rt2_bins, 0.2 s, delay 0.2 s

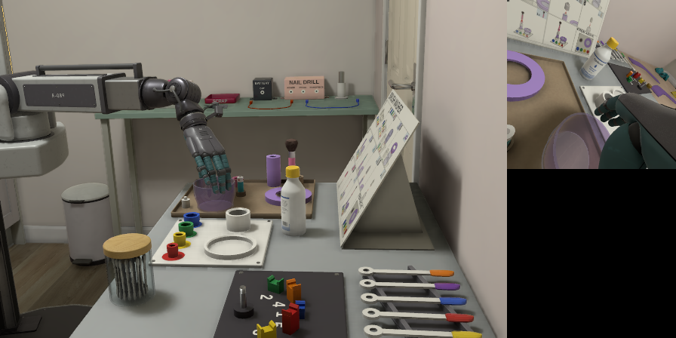R 569 -425 67, 0 0 -100, 38 -93 0, 93, tips 15 -18 118, 21 109 116, 4 111 119, -12 111 116, -28 107 94. Base. Camera 495 -1719 466, 13 95 -28, 99 -14 -4

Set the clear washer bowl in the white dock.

0 128 128 128 128 128 128 0 128 125 128 128 128 128 128 128 128 128 126 129 128 128 128 128 128 128
